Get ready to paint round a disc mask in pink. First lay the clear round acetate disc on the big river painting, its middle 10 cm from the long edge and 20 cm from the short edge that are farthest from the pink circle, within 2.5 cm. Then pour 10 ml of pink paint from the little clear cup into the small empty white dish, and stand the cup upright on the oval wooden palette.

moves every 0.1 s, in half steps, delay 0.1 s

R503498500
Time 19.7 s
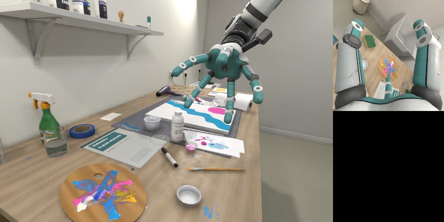C519 R526521344458557429416505553158t500410647i585472647m553573647r447573647l415472647e601412336

R497506509503498497500t500504500i496501500m498497500r502497500l504501500
R489518526507494496500t500507500i493502500m496494500r504494500l507502500
R479532543513488493500t500510500i491503500m494492500r506492500l509503500
R472544556517484488500t500510500i490503500m494491500r506491500l510503500
R468550563522482485500t500509500i490504500m494491500r506491500l510504500
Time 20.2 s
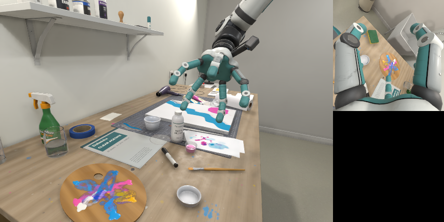C519 R523526351466563431413505548146t500419647i577475647m548566647r452566647l423475647e597415341

R468552566527480487500t500506500i490504500m494491500r506491500l510504500
R466552565528480488500t500505500i490504500m493491500r507491500l510504500
R468550563528482488500t500505500i490503500m494492500r506492500l510503500
R466550565528482488500t500507500i496501500m497497500r503497500l504501500
R466552565528482488500t500508500i496501500m498497500r502497500l504501500
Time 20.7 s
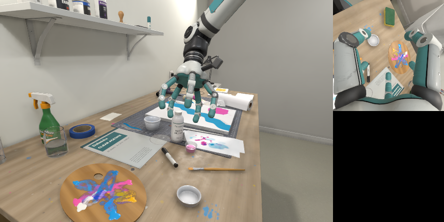C519 R514542369487582444406507533118t500429647i562480647m539553647r461553647l438480647e583425350

R466556567529484489500t500499500i496501500m498497500r502497500l504501500
R465556569529484489500t500506500i484505499m490486499r510486499l516505499
R464556570528486491500t500499500i499500500m499499500r501499500l501500500
R465558572528488494500t500504500
R467558570525490494500
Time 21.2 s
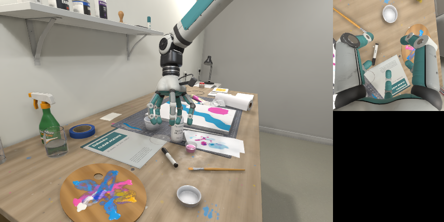C519 R504558389503594466403510520103t500435647i554482647m533546647r467546647l446482647e569438357

R469556570523494497500
R472556570518496498500
R475556570514500500500
R482554568510500501500
R486552567
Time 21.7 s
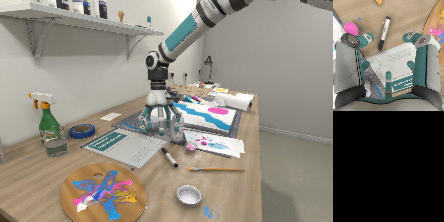C519 R495574408507598482402510517109t500437647i559481647m536550647r464550647l441481647e559456364

R493542557
R498532542
R504518525
R503506508
hold
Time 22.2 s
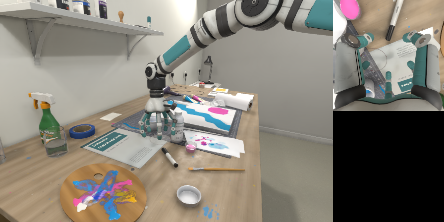C519 R494583420507598483402510517109t500437647i559481647m536550647r464550647l441481647e557473371

hold
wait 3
R503496500
hold
hold
R504500498
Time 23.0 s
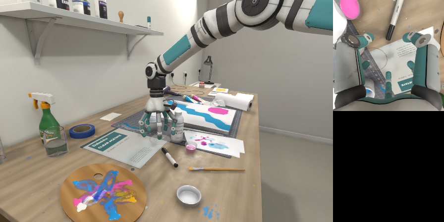C519 R494583420507598483402509517109t500437647i559481647m536550647r464550647l441481647e557472371

R510510507500502500500
R516522515
R519530518
R517532517
R513528510
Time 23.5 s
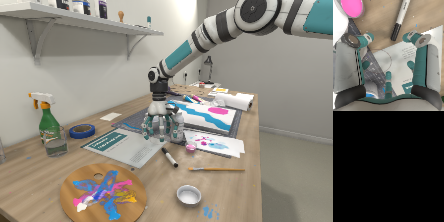C519 R497588423506598483402510518109t500437647i559481647m536550647r464550647l441481647e558475373

R509522503
R506510500
hold
hold
hold
R501502499
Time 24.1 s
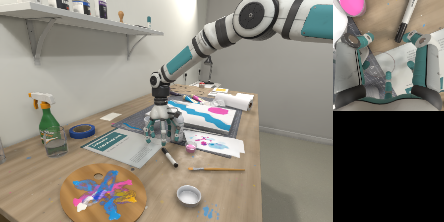C519 R498592424506598483402510518109t500437647i559481647m536550647r464550647l441481647e558479374

R501504499
R501504499
hold
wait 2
R503500500
R503504500501502499500
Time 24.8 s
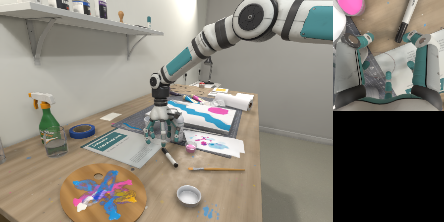C519 R498593424506598483402510518109t500437647i559481647m536550647r464550647l441481647e558480374

hold
R501500499501500501500
hold
hold
hold
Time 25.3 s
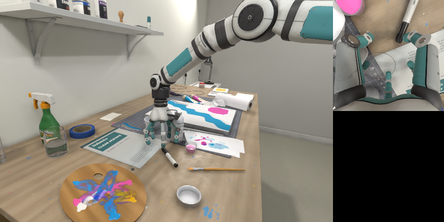C519 R498594424506599484402509519109t500437647i559481647m536550647r464550647l441481647e558480374

R501500499
R501504499499500499500
hold
hold
Rr499501500
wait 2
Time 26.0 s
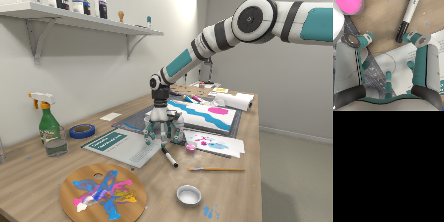C519 R498595425507598484402510519109t500437647i559481647m536550647r464550647l441481647e558481375

R506502497499498501500t500497500i504499500m503504500r496505500l496499500
R507506496t500493500i508498500m505507500r493509500l492498500
R508504494t500490499i510497499m507509499r491514499l490497499
R508504494i508497500r490514499
R507504493m503504500r490514499l495498500
R507504493i502499500r491513498
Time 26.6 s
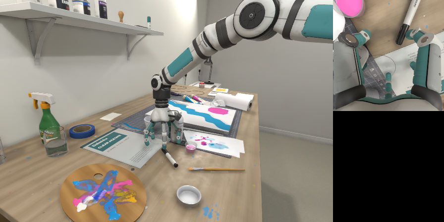C519 R499595424505599484402508518126t500428646i568478647m542558646r460556647l432479647e558479374

R508504494r492512498l498497500
R508504494
R507502496
Rr498503500
Rr499500500
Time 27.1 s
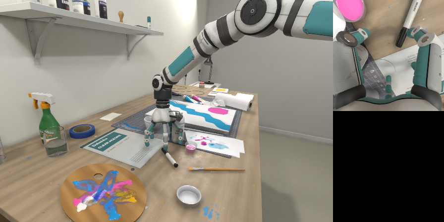C519 R500595423505599484402508518137t500426646i570477647m544560647r452566645l429477647e559477374

Rr500499501
Rr501497501
R500502500497500497500t500503501i497501500m498498500r503496501l503501500
R492502503497500494500t500504501i496502500m497497500r505492501l505502500
R489502503i496502500r507490501
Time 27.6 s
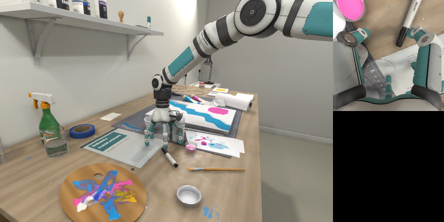C519 R500595423506598484402509518134t500428647i569477647m543559647r453565646l430477646e559477374

R490504502t500502500i496501500m498496500r504494501l505502500
R494504500m498497500r505495501
R494506500500500497500r505496501
R494506500501500499500t500502500
R496506499500500503500t500499500i498501500m499498500l503501500
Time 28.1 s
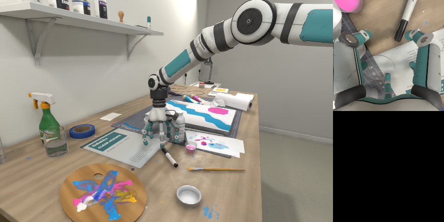C519 R496595425507599485402510518121t500431647i565479647m540555647r458554646l436479646e557482374

R497506497500500506500t500504500i491503500m495493500r507495501l510503500
R501504499499498507500t500509500i484505500m491487500r510490500l516505500
Rt500502500i501500500m501501500r501503500l498499500
R503502497r498506500
Rr495509500
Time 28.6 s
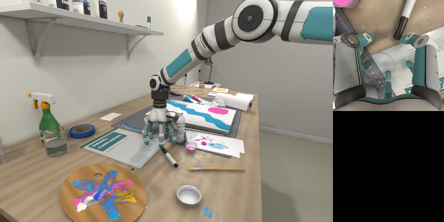C519 R496596425503599486402505518107t500436647i556482647m535549647r464548647l444481647e558480374

Rr495509500l493498500
Ri502499500l495499500
Rr495507500l496499500
Rl496500500
Rr496506500
R503502500499500501500t500505500i497501500m498498500r501498500l503501500
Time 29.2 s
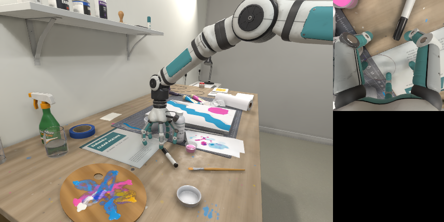C519 R496595425503599486402505518118t500433647i563479647m539554647r461555647l435479647e558480374

R501504501t500508500i494502500m496495500r504494500l508502500
R500504503499500501500t500511500i491503500m494492500r506490500l511504500
R501504501500500500500t500508500i489504500m493491500r506490500l511505500
R501504501t500505500i489504500m493491500r507490500l512505501
R500502500500500500500t500503500i489504500m493491500r507490500l511505500
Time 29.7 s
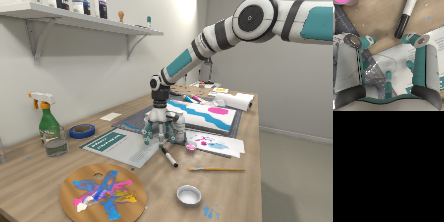C519 R495596426502599487402504518098t500444647i554482647m533546647r466547647l443480646e558480374

R500502500t500505500i489504500m493490500r507490500l511505500
R499504501t500508500i489504500m493490500r507490500l511505500
R500502503501500501500t500510500i488504500m493490500r507490500l511504500
R501502501t500511500i488504500m493490500r507490500l511504500
R500502500t500512500i489503500m494491500r507490500l511505500
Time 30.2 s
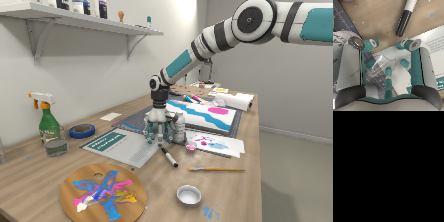C519 R495596427502599489402504519069t500454647i538488647m523532647r476534647l457485647e558481374

R500502503t500512500i495501500m497495500r503496500l511505500
R500500503t500506500i496501500m497496500r503496500l510504500
R500500503t500506500r502497500l504502500
R500500503t500502499i498501499m499499499r500499500l500501500
R502502504497500500500t500506498i493502497m496495497r503495498l504502498
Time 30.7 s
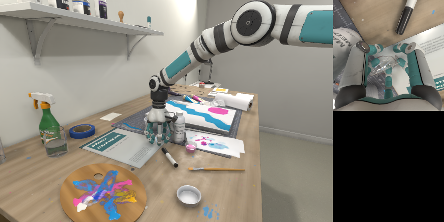C519 R494597428502599488402504519047t500467647i529490647m518525647r482526647l469490646e558483375

R500502506t500502500i500500499m500500499r500499500l502501500
R500502506497500500500i501500501m501501501
R499502504
R500504503497500500500r497501502l499501502
R500504503r497502502
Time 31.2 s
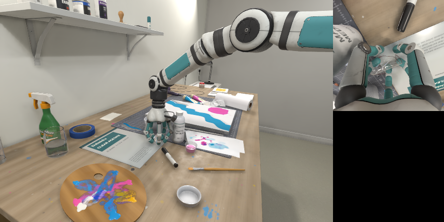C519 R493597429502599486402504518043t500470647i529491647m518525647r484523645l473490645e558487375

R500504506497500500500r496502502l497502502
R500506506497500500500r496503502
R502504504497500500500r495503502l495502502
R502504504497500500500r495504503l494502503
R500506506497500500500r494504503l493502503
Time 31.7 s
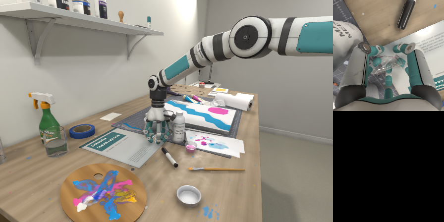C519 R493597430502599484402505518043t500470647i529491647m518525647r484522646l475490646e558491376

R502506504497500500500r494505503l492502503
hold
Rr493506503l490502503
hold
Rr492506503l489501503
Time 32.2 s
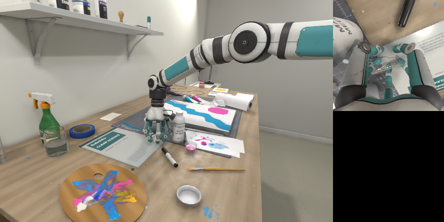C519 R492597431502599483402505518043t500470647i529491647m518525647r484523646l474491646e558494376

hold
Rr492506503l489500503
Rl489499503
Rl488499502
Rt500501500i499500500m499499500r493505502l492499502
Rt500505500i495501500m497496500r500498501l502500501
R506508503t500506500i494502500m496495500r502497501l503500501
R506506506l504500501
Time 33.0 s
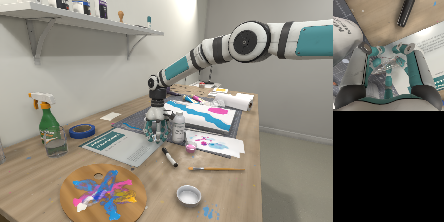C519 R492597431502599484402505518041t500472647i527491647m517523647r484524646l473492646e558493376

R506504503t500501499i498501499m499498499r499499500l500499500
R504494501t500505498i493502497m496494497r501495498l505502498
R504478498t500501500i499500500m499499500r498497501l500501501
R503462497501506501500
R500450494503514506500t500498501m501502501r499500501
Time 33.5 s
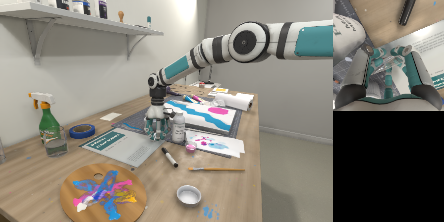C519 R492594432502599483402505519030t500478646i521493646m513518646r486519646l478493646e558493377

R500450492504520507500
R498454490504524507500i501500500
R498460490503522506500
R498464490503520506500
R498474493503514503500
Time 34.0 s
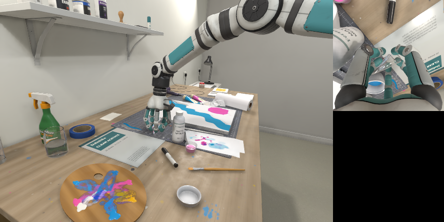C519 R491583431493599487407499537032t500476647i523493647m514519646r485519647l477493647e560475375

R501488496501506501500
hold
R503498500
hold
hold
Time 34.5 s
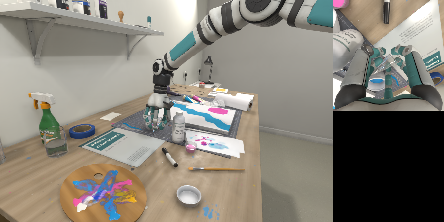C519 R491580430492599489409497541032t500476647i523493647m514519646r485519647l477493647e561470374

hold
hold
hold
hold
hold
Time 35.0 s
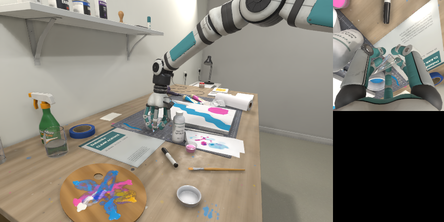C519 R491580430492599489409497541032t500476647i523493647m514519646r485519647l477493647e561470374

hold
hold
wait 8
R497484497501508501500
R493468499502516504500
R492454500502524507500
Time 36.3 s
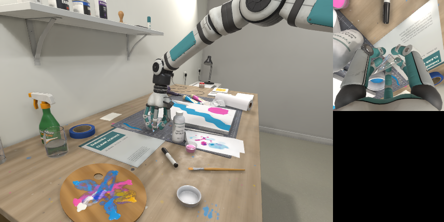C519 R491579430491599489410497543032t500476647i523493647m514519646r485519647l477493647e561469374

R493452504503528508500
R496454516503532508500
R501462525502534507500
R509472534502534507500
R515484539502534507500
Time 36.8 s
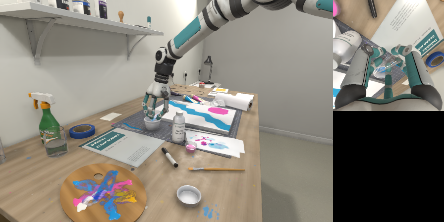C519 R489568433482598495425490566032t500476647i523493647m514519646r485519647l477493647e564460372

R518492542500536508500
R518498542499538507500
R519500541499536507500
R519500541499536507500
R521500539499536507500
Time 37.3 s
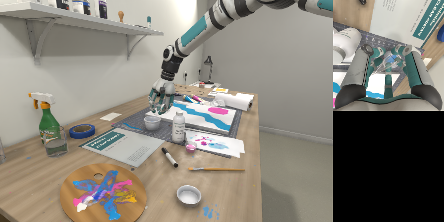C519 R492566445475597502453486587032t500476647i523493647m514519646r485519647l477493647e568459375

R519500541499536510500
R519500541499536510500
R519500541497538509500
R519502541499536510500
R519502541499536510500
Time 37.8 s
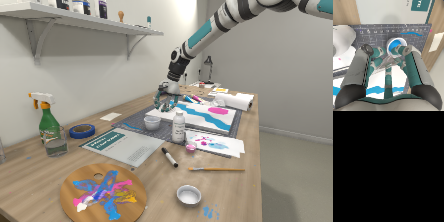C519 R497567457470595510487486598032t500476647i523493647m514519646r485519647l477493647e572460379

R519500541497536511500
R519500541497536511500
R521500542497536511500
R520500543499536513500
R520500543499534513500
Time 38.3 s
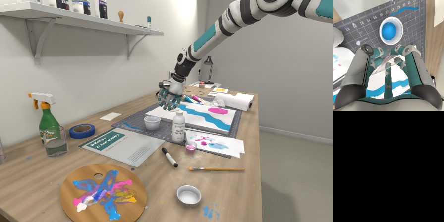C519 R502568469465592519522489597032t500476647i523493647m514519646r485519647l477493647e575463382

R521500542499534513500
R521500545499536513500
R521500545498534514500
R522502546499534516500
R523502549499534516500
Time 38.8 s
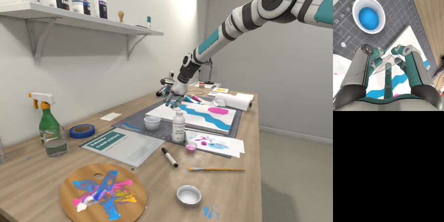C519 R507568482462588529553495585032t500476647i523493647m514519646r485519647l477493647e578466386

R521500550499534516500
R524500553500534517500
R527500556502534518500
R528502557502532518500
R527504562502532518500
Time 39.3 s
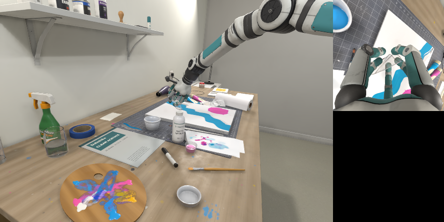C519 R513569497460582541577507563032t500476647i523493647m514519646r485519647l477493647e581473390

R527510562503530517500
R524522556505524515500
R521532545505520515500
R514540529503514511500
R509540517502508507500
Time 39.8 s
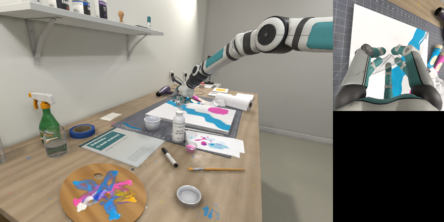C519 R519574514459575552589519542032t500476647i523493647m514519646r485519647l477493647e585488395

R504538507503504503500
R503536500
R501534496
R501530496500500500500
R503516497
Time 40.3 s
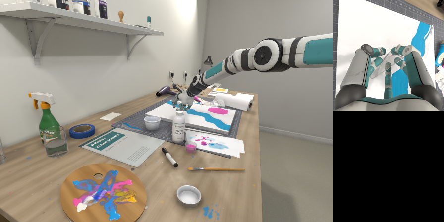C519 R520585516459573555590521539032t500476647i523493647m514519646r485519647l477493647e585502395

hold
hold
hold
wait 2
R500496494
R500494494
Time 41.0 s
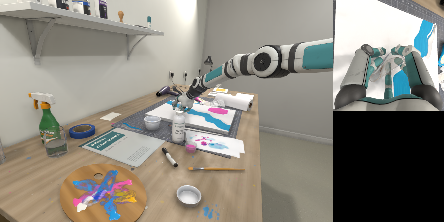C519 R521588517459573555590521539032t500476647i523493647m514519646r485519647l477493647e585506395

hold
hold
hold
hold
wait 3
R500494497501500501500t500497500i503499500m502503500r498503500l497499500
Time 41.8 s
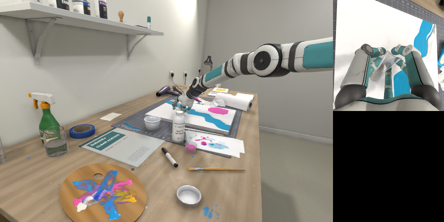C519 R520587516459573555590521539032t500476647i523493647m514519646r485519647l477493647e585505395

R499492499503502503500t500493500i506498500m504506500r496506500l494498500
R499490501504502501500t500490500i509497500m506508500r495508500l491497500
R499490501504500501500t500489500i511496500m507509500r494509500l489496500
R499488501504500504500t500489500i512496500m507510500r493510500l489496500
R499486501504500504500t500489500i512496500m507510500r493510500l488496500
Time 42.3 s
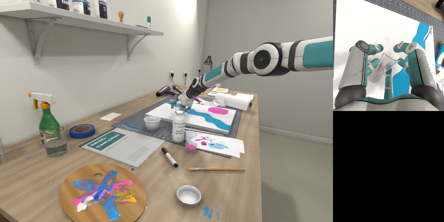C519 R520586517458571557590522539053t500465647i532490647m520528646r480528646l467490647e585504395

R497486503504500504500t500489500i512496500m507510500r493510500l488496500
R496488502t500488500i512496500m507510500r493510500l488496500
R497486500504500501500t500488500i512496500m507510500r493510500l488496500
R499484501506500503500t500488500i512496500m508510500r493510500l489496500
R499484501504500504500t500489500i512496500m508510500r493510500l489496500
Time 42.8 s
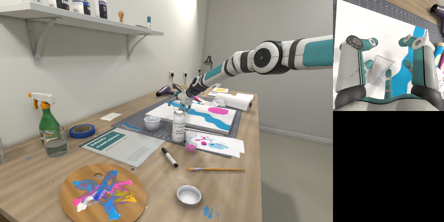C519 R518583519457568560589523539088t500447647i550484647m530542647r470542647l450484647e585503395

R499486501503500503500t500489500i511496500m508510500r493510500l489496500
R499484501504500501500t500489500i511496500m507510500r493510500l488496500
R499484499506500503500t500488500i511496500m507510500r493510500l488496500
R500484497504500504500t500488500i512496500m507510500r493510500l488496500
R501484496503500503500t500489500i512497500m507510500r493510500l489497500
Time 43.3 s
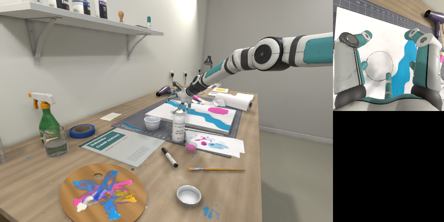C519 R518580520455564562588524540124t500430647i566478647m541557647r459557647l434478647e585500395

R503484494503500503500t500490500i510497500m506508500r493508500l490497500
R504484490503498503500t500493499i506498499l494498499
R512482481
R519482474501500501500t500499500
R523478467
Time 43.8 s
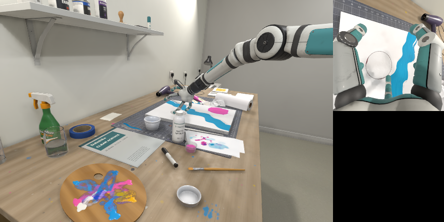C519 R519576518453562563588525541148t500418646i577475647m548566647r452566647l423475647e585492396

R526474464
R524464463
R524456463
R522452468
R516458474
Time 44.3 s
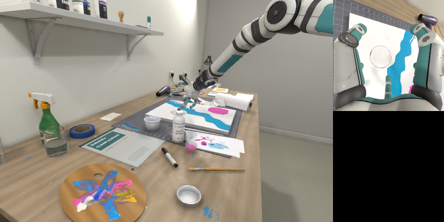C519 R525567510453561563588525541148t500418647i578475646m548566647r451566647l422475647e588472393

R509476484
R504490493
R501498496
hold
Rt500502500i498501500r501500500l501501500
R499502501t500506500i495502500m497497500r503497500l505502500
